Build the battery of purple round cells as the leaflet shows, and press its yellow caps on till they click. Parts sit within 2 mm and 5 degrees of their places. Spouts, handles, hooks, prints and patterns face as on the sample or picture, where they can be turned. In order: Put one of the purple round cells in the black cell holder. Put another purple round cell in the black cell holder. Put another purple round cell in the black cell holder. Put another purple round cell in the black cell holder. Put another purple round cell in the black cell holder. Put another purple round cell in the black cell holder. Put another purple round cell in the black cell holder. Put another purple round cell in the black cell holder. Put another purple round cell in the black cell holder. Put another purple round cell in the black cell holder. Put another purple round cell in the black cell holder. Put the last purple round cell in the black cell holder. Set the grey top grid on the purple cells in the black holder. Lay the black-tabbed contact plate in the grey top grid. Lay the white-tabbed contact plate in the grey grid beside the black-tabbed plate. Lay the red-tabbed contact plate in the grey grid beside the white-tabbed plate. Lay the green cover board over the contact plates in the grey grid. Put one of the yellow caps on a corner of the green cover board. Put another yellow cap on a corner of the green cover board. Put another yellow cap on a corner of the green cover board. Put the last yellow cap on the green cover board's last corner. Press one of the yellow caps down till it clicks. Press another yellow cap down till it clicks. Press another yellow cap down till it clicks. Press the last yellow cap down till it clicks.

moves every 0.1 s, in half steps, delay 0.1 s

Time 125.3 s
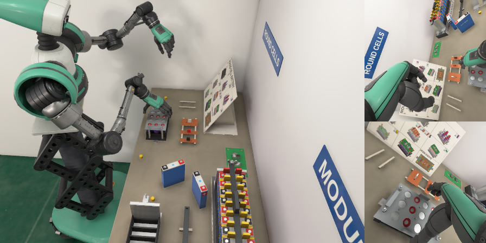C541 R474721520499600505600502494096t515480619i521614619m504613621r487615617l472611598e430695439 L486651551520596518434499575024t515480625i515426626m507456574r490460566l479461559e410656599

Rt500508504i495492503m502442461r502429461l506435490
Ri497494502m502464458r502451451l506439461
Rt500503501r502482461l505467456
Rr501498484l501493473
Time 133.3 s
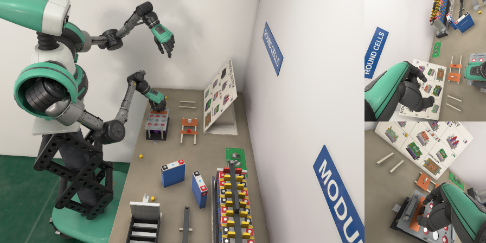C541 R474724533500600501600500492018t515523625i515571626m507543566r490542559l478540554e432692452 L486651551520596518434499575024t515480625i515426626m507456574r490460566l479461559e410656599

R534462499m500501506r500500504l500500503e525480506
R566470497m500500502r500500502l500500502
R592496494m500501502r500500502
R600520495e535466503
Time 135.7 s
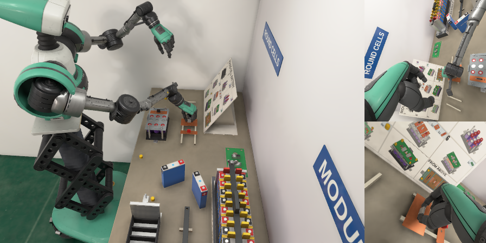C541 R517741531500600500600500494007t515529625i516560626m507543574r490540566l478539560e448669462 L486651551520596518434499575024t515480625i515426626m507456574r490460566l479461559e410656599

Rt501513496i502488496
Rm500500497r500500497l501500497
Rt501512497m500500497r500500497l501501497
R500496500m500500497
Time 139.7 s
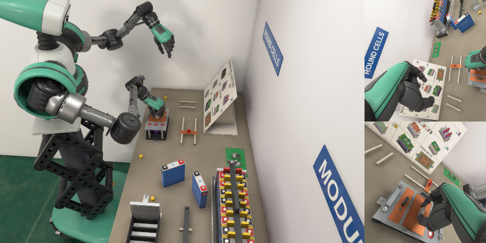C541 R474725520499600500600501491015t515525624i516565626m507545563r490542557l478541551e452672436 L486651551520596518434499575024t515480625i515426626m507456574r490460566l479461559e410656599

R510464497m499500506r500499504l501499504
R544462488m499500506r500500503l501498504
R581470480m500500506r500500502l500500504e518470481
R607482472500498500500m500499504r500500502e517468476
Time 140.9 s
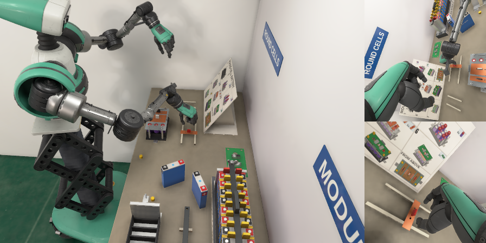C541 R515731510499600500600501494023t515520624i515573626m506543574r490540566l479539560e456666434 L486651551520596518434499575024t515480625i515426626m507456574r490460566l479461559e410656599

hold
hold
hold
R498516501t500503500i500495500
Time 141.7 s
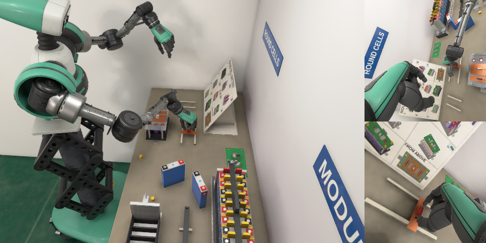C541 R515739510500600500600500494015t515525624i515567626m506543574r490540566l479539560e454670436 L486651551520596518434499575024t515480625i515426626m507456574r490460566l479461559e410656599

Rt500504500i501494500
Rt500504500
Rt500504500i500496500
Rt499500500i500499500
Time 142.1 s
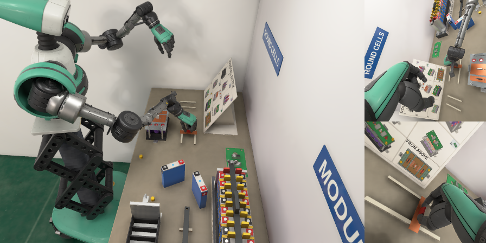C541 R515741510500600500600500494008t515529624i516561626m506543574r490540566l479539560e453671437 L486651551520596518434499575024t515480625i515426626m507456574r490460566l479461559e410656599

Rt500504499i500495498r500500499
Rt501509498i502491497m500500497r500500497l500500497
Rt502512497i502488496
R500496500t501512497m500500497r500500497
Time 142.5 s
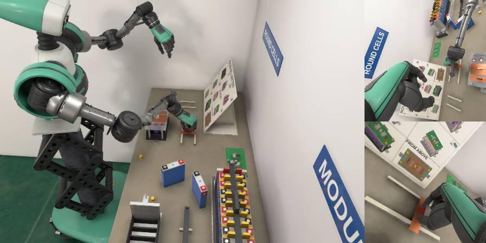C541 R515741510500600500600500494007t515529624i516559625m506544574r490540565l479539559e453671437 L486651551520596518434499575024t515480625i515426626m507456574r490460566l479461559e410656599

R500480500m500500497r500500497l501501498
R500458500m500500497l501501498e511480489
R497432500m500500497r500500497l501501498
R492412499m500500497l500500498
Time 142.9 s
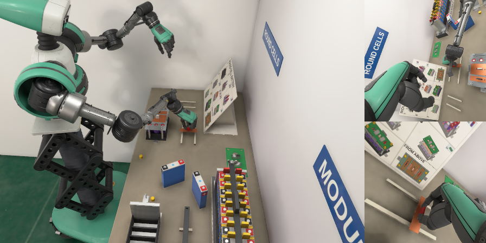C541 R515736510500600500600500494006t515530624i516559625m506544569r490540561l479540555e454670436 L486651551520596518434499575024t515480625i515426626m507456574r490460566l479461559e410656599

R473406498m500500497r500501497l500500498
R448414498
R421442496m500500497r500501498l500501498e504488466
R404466494e498496468
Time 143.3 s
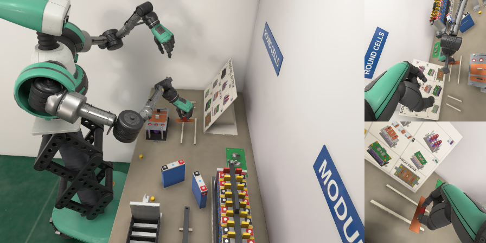C541 R508718510500600500600500494006t515530624i516559625m507544566r490541558l479540553e456665430 L486651551520596518434499575024t515480625i515426626m507456574r490460566l479461559e410656599

R394490494e492510473
R391504496t502512497m500501498r500501499l500501499e487518480
R392516495e487524487
R401518493e487522490
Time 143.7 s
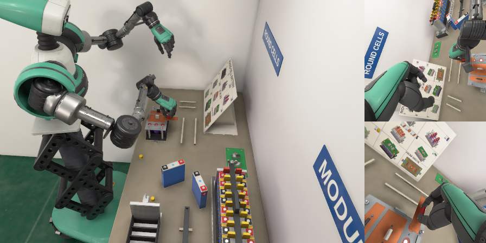C541 R487716509500600500600500494007t515530624i516559625m507545563r490542557l478542551e455666425 L486651551519596518434499575024t515480625i515426626m507456574r490460566l479461559e410656599

R422522495500500503500r499501499
R448520498
R472516499
hold
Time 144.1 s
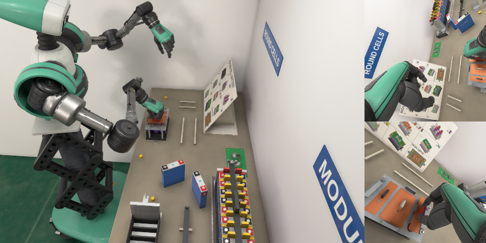C541 R473720508500600500600500494007t515530624i516559625m507545562r490543556l478542551e453670423 L486651551520596518434499575024t515480625i515426626m507456574r490460566l479461559e410656599

R498500501
hold
hold
R502500499500502503500
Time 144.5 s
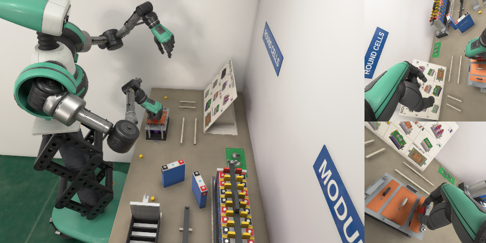C541 R473721508499600500600501494007t515530624i516559625m507545562r490543556l478542551e452671423 L486651551520596518434499575024t515480625i515426626m507456574r490460566l479461559e410656599

R504504499500504503500
R504510499
R502516499
R502518499
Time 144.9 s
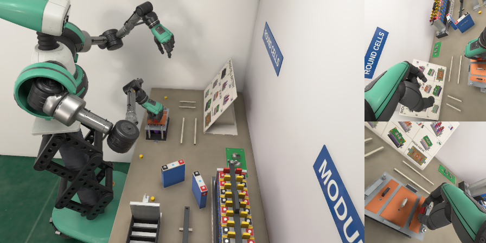C541 R473722508498600500600502492007t515530624i516559625m507545562r490543556l478542551e452671424 L486651551520596518434499575024t515480625i515426626m507456574r490460566l479461559e410656599

R502518499
R500510500
hold
hold
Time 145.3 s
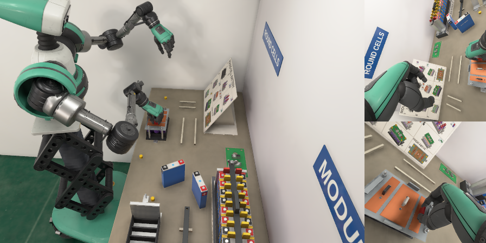C541 R473725507498600500600502492007t515530624i516559625m507545562r490543556l478542551e452672424 L486651551520596518434499575024t515480625i515426626m507456574r490460566l479461559e410656599

R499500498t501509498i501492498
R499502498t500503499i500497499
Rt500499500i500501500
R500498500t500498500
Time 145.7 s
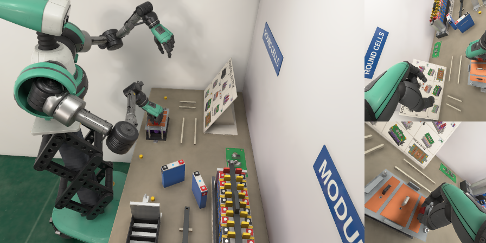C541 R473725507498600500600502492008t515529625i516559626m507545562r490543556l478542551e451672423 L486651551520596518434499575024t515480625i515426626m507456574r490460566l479461559e410656599

Rt500498500i500502500
R500496500t500498500i500502500
R500496500t500495500i499507500m500500502r500499501l500499501
R500494500i499508500r501497503l500500503
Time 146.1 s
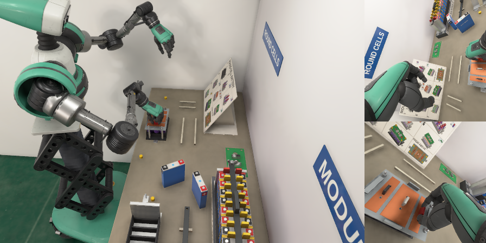C541 R473725507498600500600502492011t515527625i516562626m507545562r490543556l478542551e451672423 L486651551520596518434499575024t515480625i515426626m507456574r490460566l479461559e410656599

R500484500t500498500m500499507r500498506l500499504
R500470500m500499504r500499505l501498505
R500458500500490500500m500499507e512478493
R500452500500480500500m500500505r500500502
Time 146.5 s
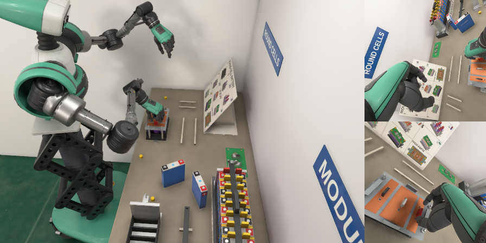C541 R473721507498600500600502493018t515524625i515569626m507544568r490540562l478540556e452671423 L486651551520596518434499575024t515480625i515426626m507456574r490460566l479461559e410656599

R500452500498470501500m500500505r500500502l500500502
R500456500498468501500r500500502
R500460500500472500500r500500502
R499464498500480500500r500500502l501500501
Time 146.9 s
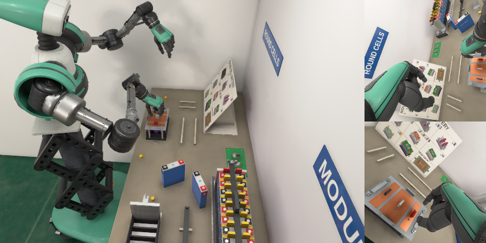C541 R473712507498600499599502513017t515524625i515569626m507543573r490540564l478540558e454666419 L486651551520596518434499575024t515480625i515426626m507456574r490460566l479461559e411656599

R500476500
hold
Rl500499501
hold
hold
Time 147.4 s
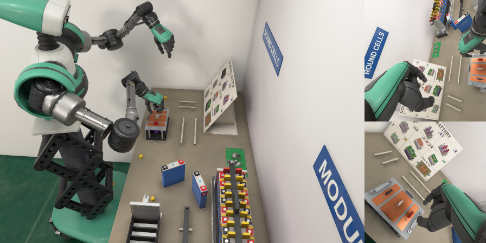C541 R473708507498600499598502519017t515524625i515569626m507543574r490540566l479539560e455663417 L486651551520596518434499575024t515480625i515426626m507456574r490460566l479461559e411656599

B500501496
B501501489
B501502479
B501502471
B501503462
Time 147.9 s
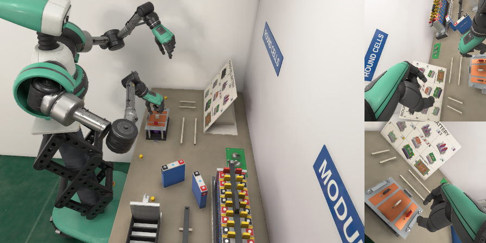C541 R474708505498600499599502516017t515524625i515569626m507543574r490540566l479539560e453663416 L488651548520596517436499577024t515480625i515426626m507456574r490460566l479461559e414656599

R499498498 B502504455
B502505447
B502505440
B502505433
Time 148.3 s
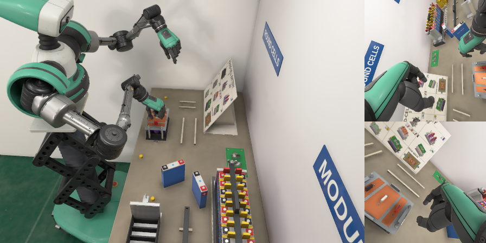C541 R476708494498600499600502504017t515524625i515569626m507543574r490540566l479539560e444663408 L495651535522596515446499584024t515480625i515426626m507456574r490460566l479461559e427656595

B503506428
B503506424
B503506420
B503506416
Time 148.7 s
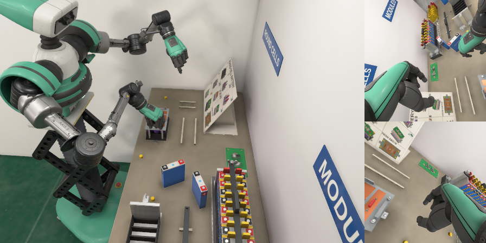C541 R475707476498600500599502484017t515524625i515569626m507543574r490540566l479539560e427663398 L503651513525596510464499593024t515480625i515426626m507456574r490460566l479461559e448656584

B504507413
B504508412
B504508412
B503507412
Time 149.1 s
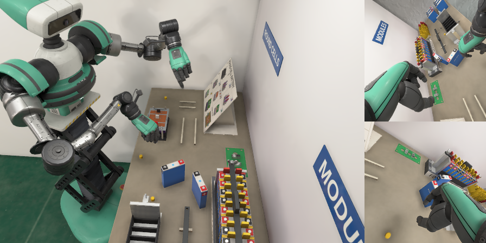C541 R470707455498600500592502460017t515524625i515569626m507543574r490540566l479539560e405663391 L506651484526596504488499599024t515480625i515426626m507456574r490460566l479461559e470656566

B503507414
B503507416
B504506419
B503506422
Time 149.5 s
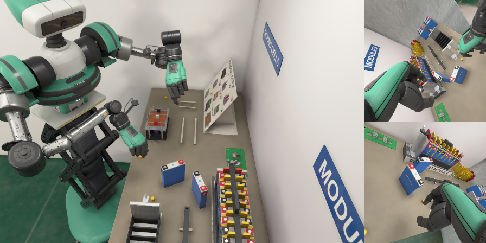C541 R460708436498600501579502439017t515524625i515569626m507543574r490540566l479539560e381663389 L502651455526596498512499599024t515480625i515426626m507456574r490460566l479461559e487656544

B503506427
B502506433
B503505439
B502504446
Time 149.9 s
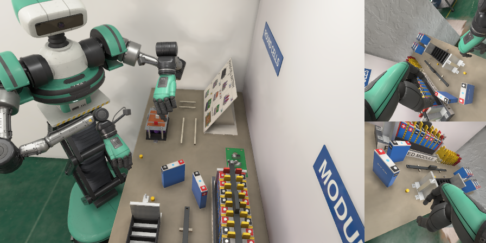C541 R448708421498600501565502424017t515524625i515569626m507543574r490540566l479539560e361663393 L493651431525596492533499594024t515480625i515426626m507456574r490460566l479461559e497656521

B502504453
R500500500 B501503461
B501503469
B501502478
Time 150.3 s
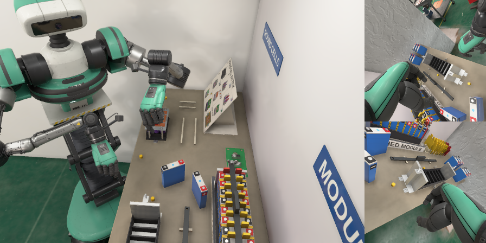C541 R439708413498600501554502416017t515524625i515569626m507543574r490540566l479539560e348663397 L484651417524596489546499589024t515480625i515426626m507456574r490460566l479461559e501656506

B501501487
hold
hold
hold
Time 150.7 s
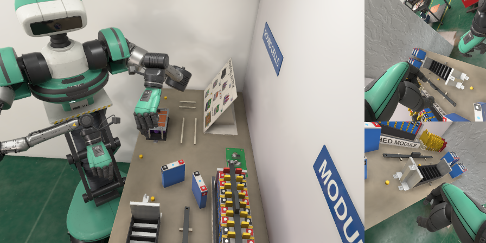C541 R435708411498600501550502413017t515524625i515569626m507543574r490540566l479539560e344663399 L481651413523596487550499587024t515480625i515426626m507456574r490460566l479461559e502656500

hold
L517504509500498500500t500503500i500497500
L535512519501496502500t500508500i500492500
L556532530500492503500t500514500i500486500
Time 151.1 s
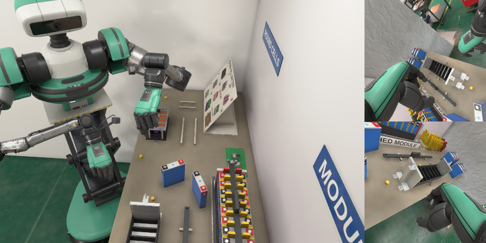C541 R435708411498600501550502413017t515524625i515569626m507543574r490540566l479539560e344663399 L482651414524596488549499587025t515481625i515426626m507456574r490460566l479461559e502656501

L570552534499486506500t500517500i500483500
L579566540499484506500t500518500i500483500
L578570541502482506500t500514499i500487499
L576570539502480506500
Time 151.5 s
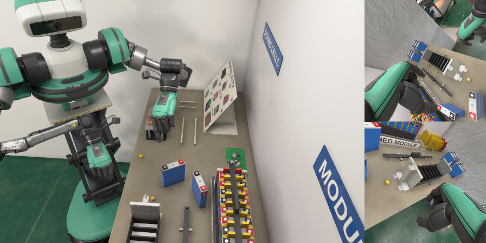C541 R435708411498600501550502413017t515524625i515569626m507543574r490540566l479539560e344663399 L495661420521597489542501591053t515499625i515406626m507456574r490460566l479461559e504660515

L578572538501478507500t500503500
L578572538499478506500
L579572540499476506500
L576570539501476507500
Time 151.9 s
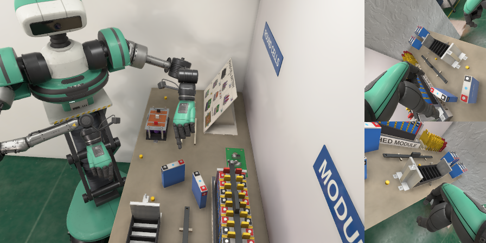C541 R435708411498600501550502413017t515524625i515569626m507543574r490540566l479539560e344663399 L511675429518598492528502596064t515508624i515402626m507456574r490460566l479461559e503661531

L576572539502476509500
L578572538501476507500
L579572540501474507500
L579572540502474506500
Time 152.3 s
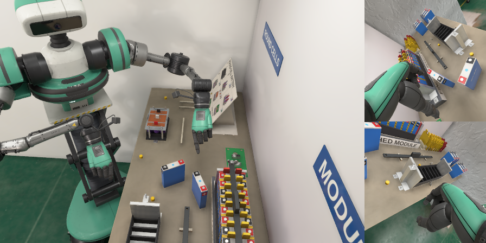C541 R435708411498600501550502413017t515524625i515569626m507543574r490540566l479539560e344663399 L527690437514599495511503599063t515507624i515402626m507456574r490460566l479461559e501660541

L578572538502476506500
L578572538501476507500
L578570538499476506500
L578570538501478504500
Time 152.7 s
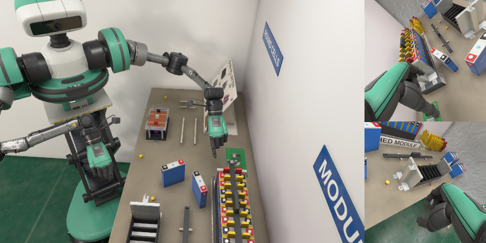C541 R435708411498600501550502413017t515524625i515569626m507543574r490540566l479539560e344663399 L542705445509600498494503600063t515507625i515402626m507456574r490460566l479461559e499662544

L578570538501478504500
L578572538501480504500
L576572539501480504500
L575570538501482504500
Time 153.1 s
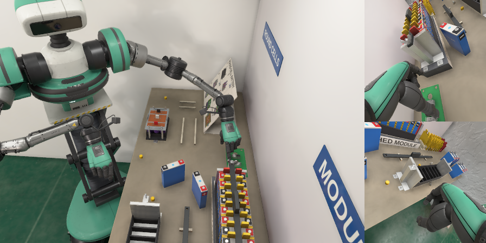C541 R435708411498600501550502413017t515524625i515569626m507543574r490540566l479539560e344663399 L558720454504600499478502598063t515507625i515402626m507456574r490460566l479461559e498667540

L571568533500484503500
L554558524501490502500
L535544516500494500500
L516522508
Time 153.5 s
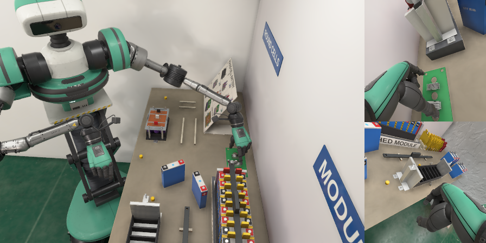C541 R435708411498600501550502413017t515524625i515569626m507543574r490540566l479539560e344663399 L572734461501600500468500595063t515507625i515401626m507456574r490460566l479461559e498671530

hold
hold
hold
hold
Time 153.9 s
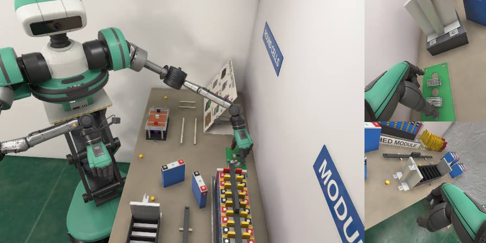C541 R435708411498600501550502413017t515524625i515569626m507543574r490540566l479539560e344663399 L574737462501600499467501594063t515507624i515401626m507456574r490460566l479461559e498672528

hold
hold
L499498498
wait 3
L500514500t500496500i500502500
L498530501501500502500i500502500
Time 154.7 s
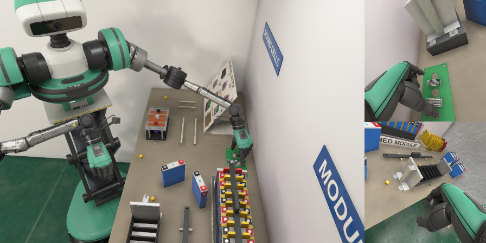C541 R435708411498600501550502413017t515524625i515569626m507543574r490540566l479539560e344663399 L574737462501600500467501594063t515507625i515401626m507456574r490460566l479461559e498672528

L497538502503500500500i500501499
L500534503t500497500
L500522503t500496500i500496498
Lt500496500i500494498
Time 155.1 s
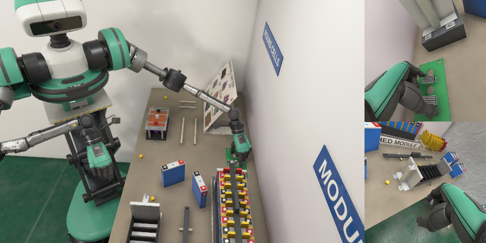C541 R435708411498600501550502413017t515524625i515569626m507543574r490540566l479539560e344663399 L573744462501600501467500594055t515502625i515407627m507456574r490460566l479461559e497673524

Lt500497500i500491498
Lt500497500
Lt500496500
hold
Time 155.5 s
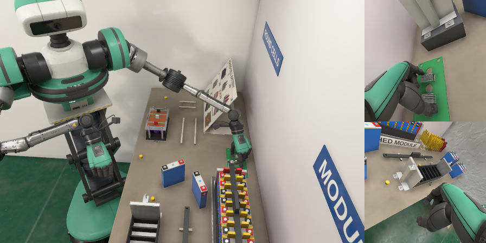C541 R435708411498600501550502413017t515524625i515569626m507543574r490540566l479539560e344663399 L573744463501600501467500594055t515498625i515400625m507456574r490460566l479461559e497674524

Lt500496500
Lt500496500
hold
Lt500496500
Lt500496500
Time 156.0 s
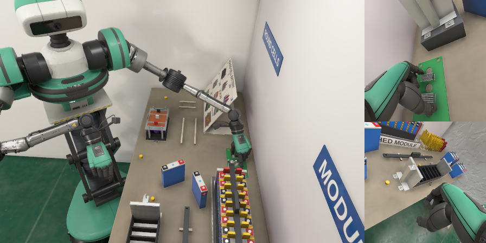C541 R435708411498600501550502413017t515524625i515569626m507543574r490540566l479539560e344663399 L573744463501600501467499594052t515494625i515399625m507456574r490460566l479461559e497674524

Lt500496500
Lt500496500
hold
Lt500496500
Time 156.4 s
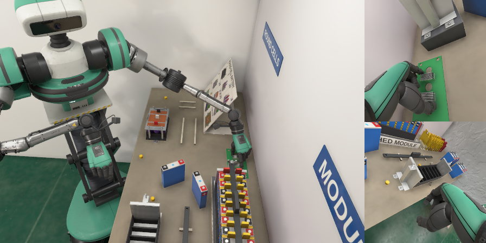C541 R435708411498600501550502413017t515524625i515569626m507543574r490540566l479539560e344663399 L573744463501600501467499594049t515492624i515399625m507456574r490460566l479461559e497674524

hold
hold
Lt500497500
Lt500497500
Lt500497500
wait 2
Lt500502500
Lt501496500i500506502
Lt501490500i500511503m500500497r500500497l500500498
Lt501486499i500515503
Lm500500497r500500497l501500497
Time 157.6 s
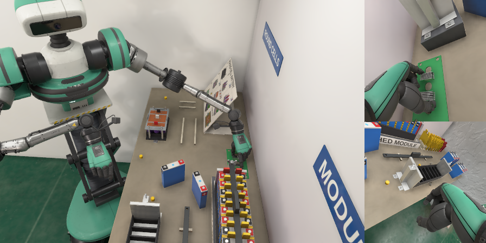C541 R435708411498600501550502413017t515524625i515569626m507543574r490540566l479539560e344663399 L573744462501600501467499594046t515489625i515400626m507456573r490460565l479461559e497674524

Lt501487498m500500497r500500497
L500498500t501486498m500500497l501499498
L500482500m500500497r500500497l500500498
L500458500m500500497l500500498
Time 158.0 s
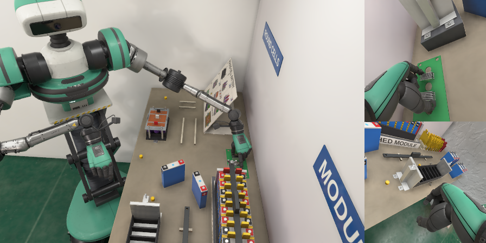C541 R435708411498600501550502413017t515524625i515569626m507543574r490540566l479539560e344663399 L573744462501600501467499594044t515488624i515402626m507456569r490460561l479460556e497674524

L500426500t500487499m500500497r500499497l500500498
L500404500
L500392500m500500497r500499498l500499498
L500390500500502503500
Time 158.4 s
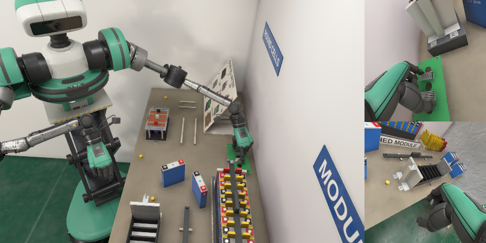C541 R435708411498600501550502413017t515524625i515569626m507543574r490540566l479539560e344663399 L573731462501600501467500594044t515488624i515401626m507456566r490459558l479460553e498670531

L500388500e517454525
L499386498t500487498i501512502m500499499r500499499l500499499
L493388498500500500500
L487392493
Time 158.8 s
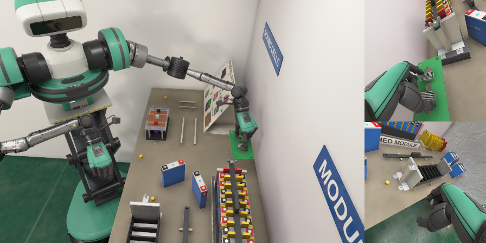C541 R435708411498600501550502413017t515524625i515569626m507543574r490540566l479539560e344663399 L573709462501600501468499595044t515488624i515402626m507456563r490459557l478459552e501662536

L467404480r500499499
L445420465
L422448452
L411468445
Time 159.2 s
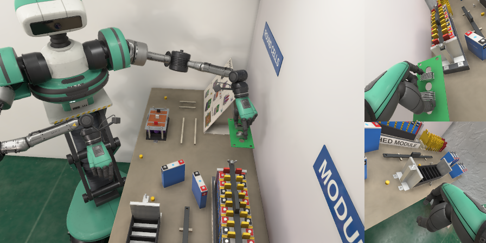C541 R435708411498600501550502413017t515524625i515569626m507543574r490540566l479539560e344663399 L567689458501600501467500595044t515488624i516402626m507455563r490458556l478458551e503656540

L406486441
L406496441
L405502440
L405504440
